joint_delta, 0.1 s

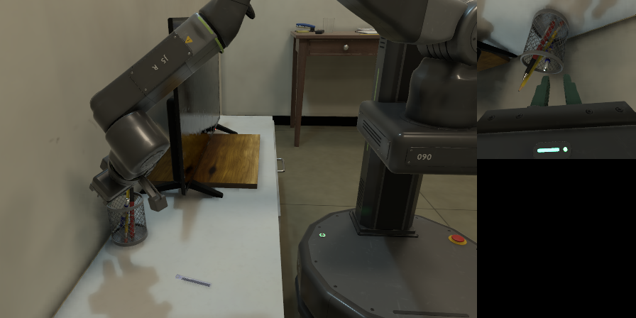R joints 69 77 49 122 -49 -94, 206 -699 135, -50 -50 -71, 83 -51 -22, 22. Torso joints 266. Camera 823 -389 481, -92 -7 -39, -7 100 -1

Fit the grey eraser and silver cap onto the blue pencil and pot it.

R496487514501497503511
